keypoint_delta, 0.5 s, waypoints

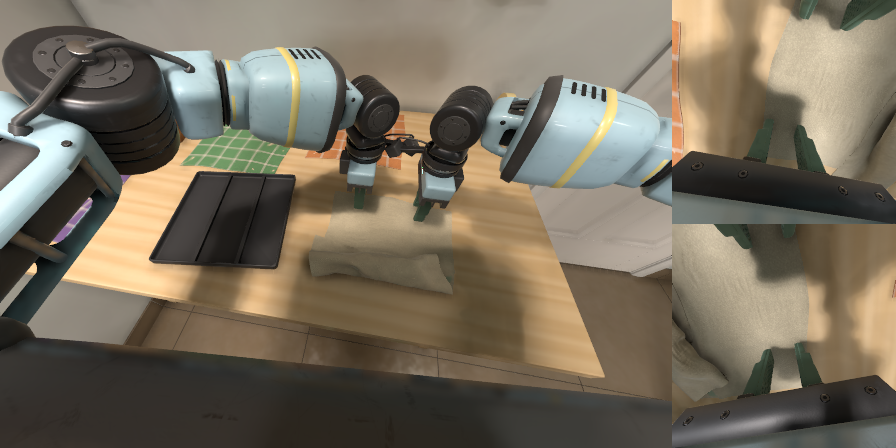R 181 405 323, 0 100 0, 18 0 98, 30. L 54 407 358, 1 100 -1, -18 -1 -98, 30. Base. Head 5 55. Camera 430, 0 82 57, 100 0 0

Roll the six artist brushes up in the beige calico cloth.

R502509510502501500502501500 L502509507
